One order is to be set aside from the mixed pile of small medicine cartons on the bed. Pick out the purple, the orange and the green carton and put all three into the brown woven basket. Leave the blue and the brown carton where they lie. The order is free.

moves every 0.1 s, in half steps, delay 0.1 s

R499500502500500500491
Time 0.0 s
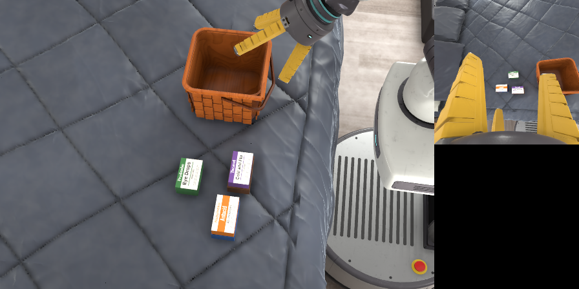C564 R509716399431572492497509600101e615656412

R494516500497504497500
R485540498490510494500
R474568494485516491500
R467590492480520489500
R464600491479524485500
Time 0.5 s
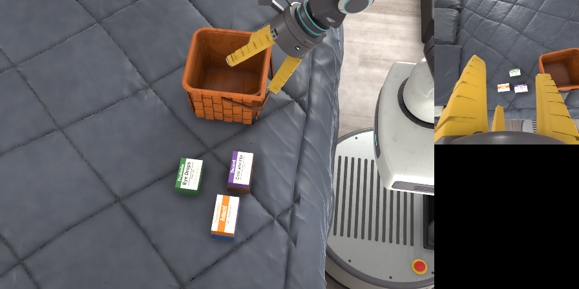C564 R505727398434575492507517598092e608656411

R464602491479526485500
R464602491479526485500
R464604491480528487500
R463602491480528487500
R462602489482528486500
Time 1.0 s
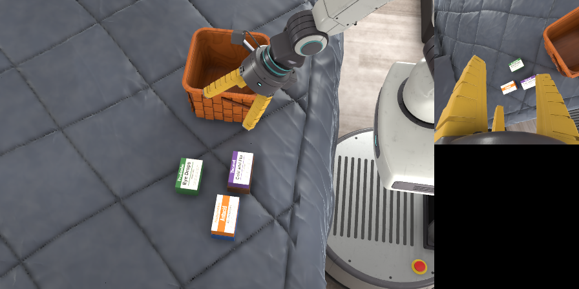C564 R494758394445583492538533586092e576663407

R464602489482528486500
R464602491482530486500
R464600491484530486500
R464600491484530488500
R464602491486530487500
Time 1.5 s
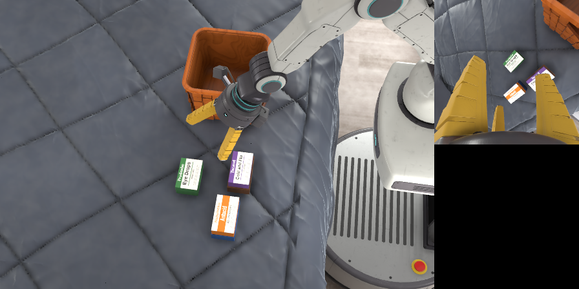C564 R483787391455589493565538566092e552680402

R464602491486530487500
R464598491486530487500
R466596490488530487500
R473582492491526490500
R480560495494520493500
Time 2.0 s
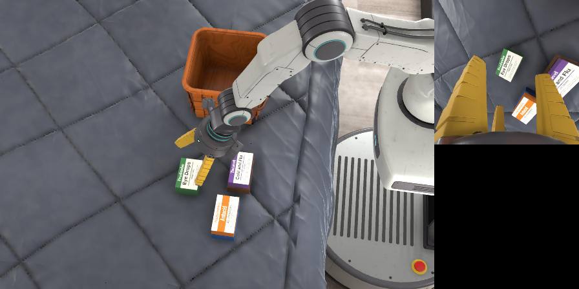C564 R475812388465593494584535542092e537700399

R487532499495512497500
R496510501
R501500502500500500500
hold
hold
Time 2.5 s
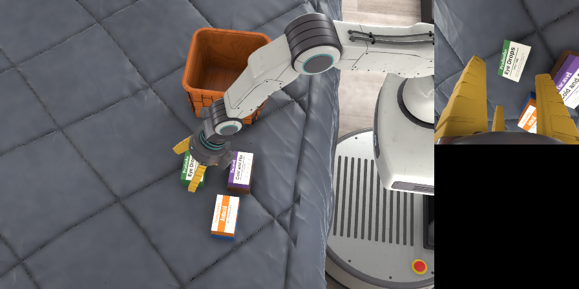C564 R473818387467594494588533535092e533708398

hold
hold
R508500514500498500500
R515500525502496501500
R516500529502496501500
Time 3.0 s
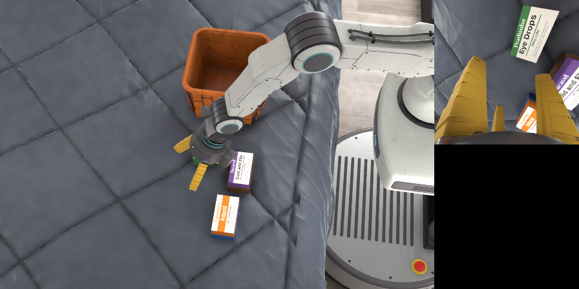C564 R474818389467594495587533536092e533708399

R514500523
R508500514502498499500
R504500507
R501500504500500500500
hold
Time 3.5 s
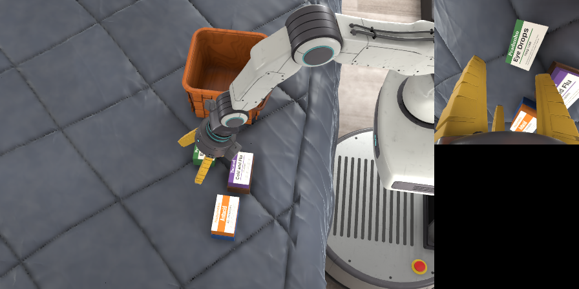C564 R476819393466594496586533538092e534706401

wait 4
R501500504
hold
hold
R500498500
R501496502498504501500
R503490503496512499500
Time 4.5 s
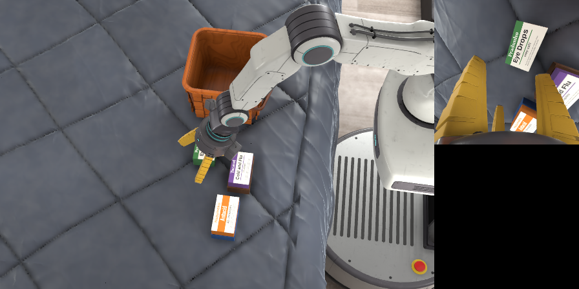C564 R476819393466594496586533538092e534706401

R504484507492522500500
R504478509489528499500
R505476511489532499500
R505476511487534499500
R504474509487534499500
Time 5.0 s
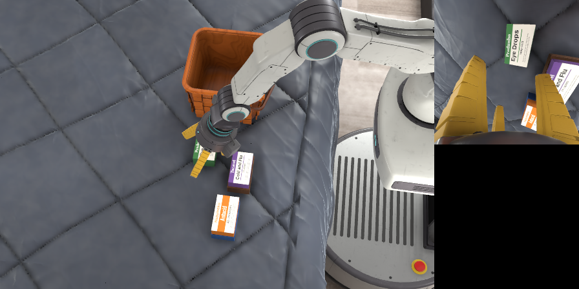C564 R477814395466594496592534517092e535702402

R507476511487534497500
R505476511487534499500
R505476511487534499500
R505474511487534499500
R505476511489534497500
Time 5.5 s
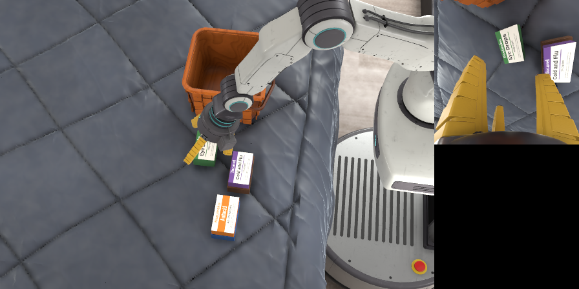C564 R478807398465594497592533478092e539696404

R504476509489534497500
R504476509487534499500
R507476511487534499500
R507476511487534499500
R505480511487534499500
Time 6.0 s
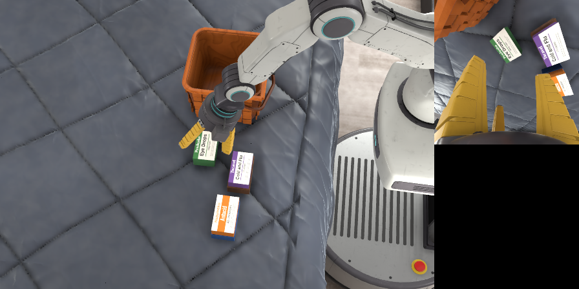C564 R479801400466594497581528449092e542692405

R505486511487534499500
R505492511487534499500
R505494511489532499500
R504500509489532499500
R504508509487534499500
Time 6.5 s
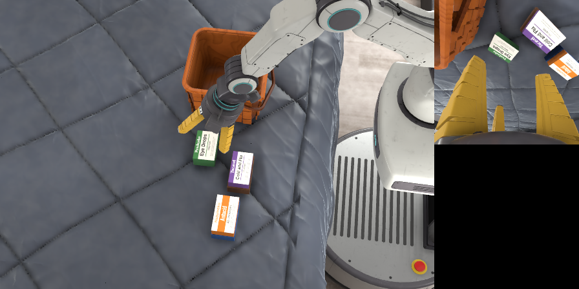C564 R481797402466594498560520422092e544689407

R505514511488534501500
R505518511488534501500
R507524511487534499500
R505530511487534499500
R505538511487534499500
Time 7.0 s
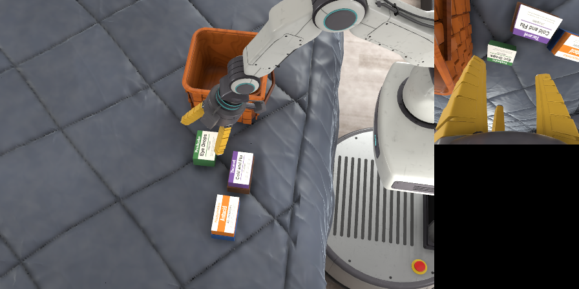C564 R482802405466594498531510405092e542691408

R504544509487534499500
R506548509487532499500
R505550511490532501500
R504546509490528501500
R503534505492520500500
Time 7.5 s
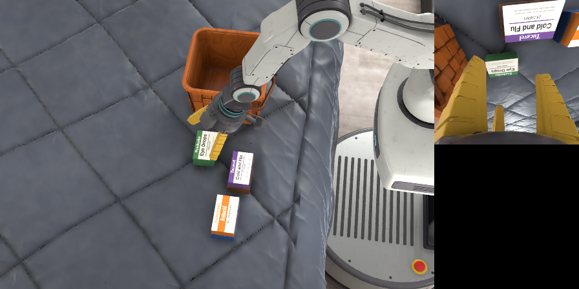C564 R483816408466594499496498400092e536701409

R503520503496512501500
hold
hold
R501498502500500500500
hold
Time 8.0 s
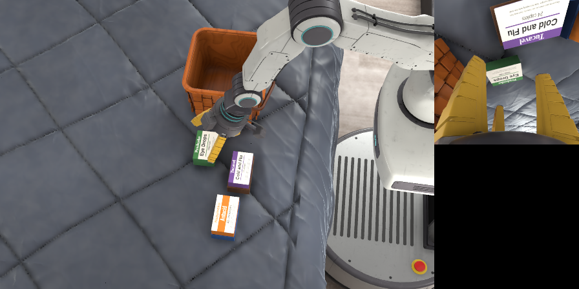C564 R484819408466594499489495401092e535703409

R496510501
R490528501
R485542500500502500500
R482548501
R482548501500502500460
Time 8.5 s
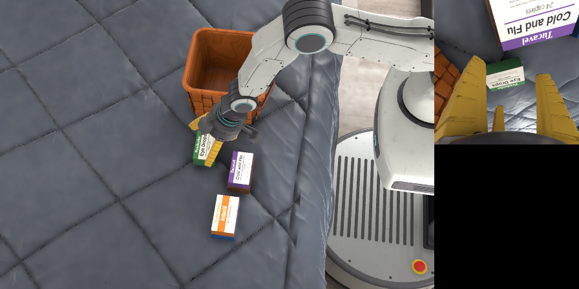C564 R481826408466594499488495401092e532708409

R485542500500502500460
R490528501500500500460
R496512501
hold
R502498501501500502462
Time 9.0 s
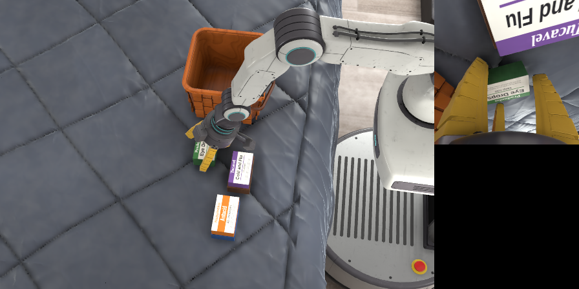C564 R478834408466594499487495401078e529718409

hold
hold
hold
hold
hold
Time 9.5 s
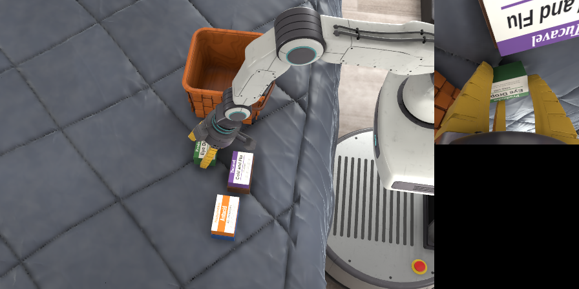C564 R478834408466594499487495401068e529717409

hold
R500476500
R500446500
R500416500
R502400499
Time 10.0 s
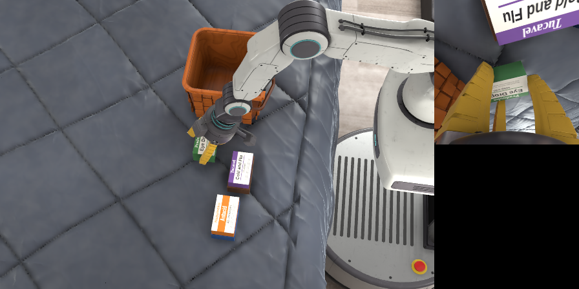C564 R478826408465594499487494401068e531712409

R502392499
R501392502499502498500
R500392506
R503396518499504498500
R509422549499512496500
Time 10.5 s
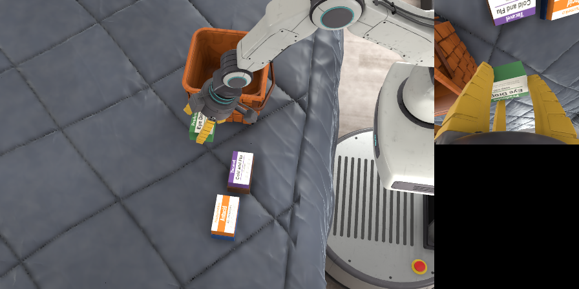C564 R478794409466594500486494401068e544688410

R513452581498522494500
R516482601498526492500
R519498611498528492500
R519506613498530492500
R519506613498530492500
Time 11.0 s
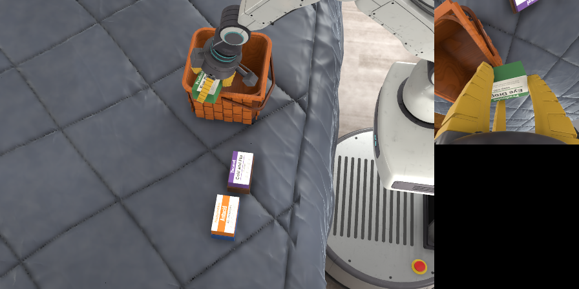C564 R482788435473596505462494408067e548685423

R519506611498528494500
R519504605497526495500
R517504582497520495500
R511502559499514496500
R506500531
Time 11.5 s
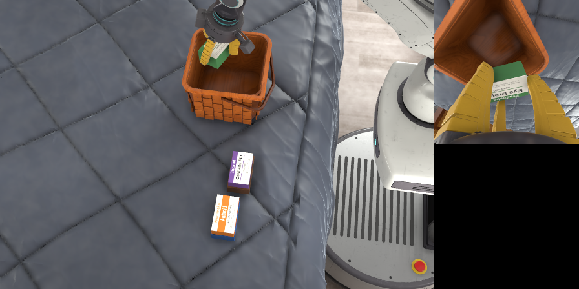C564 R486789457479598508443495418067e548688434

R503500512500502500500
hold
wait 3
R499498498
hold
R499498498
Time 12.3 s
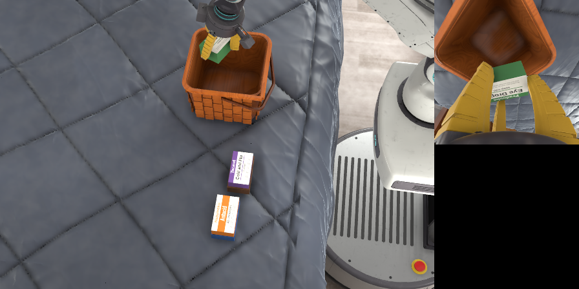C564 R487790460480598508442495419067e548689436

hold
hold
hold
R502524499
R502552499
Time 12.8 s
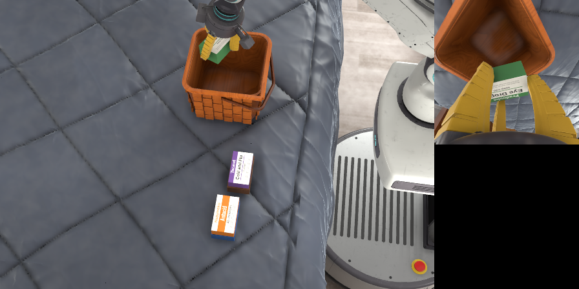C564 R487791459480598508442495419067e547690436

R500576500499500498500
R500588500
R502594499499498498500
R502594499
R502592499499500498500
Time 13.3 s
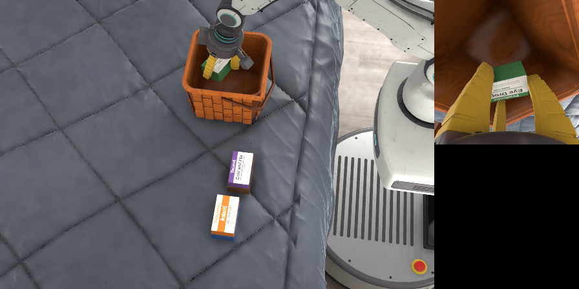C564 R487815459482598507443495418067e538706439

R502586499
R502568499
R502548499500500500512
R502528499
R502516499
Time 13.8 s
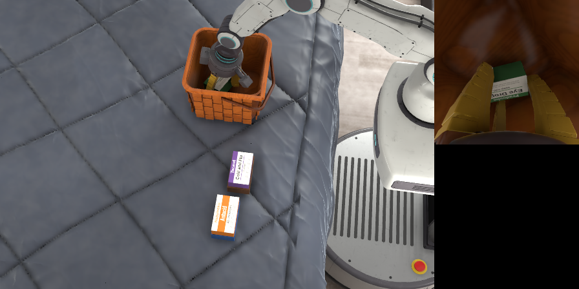C564 R487833459483598507442496418070e534719441

R500506500
hold
hold
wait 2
R500472500
R500444500
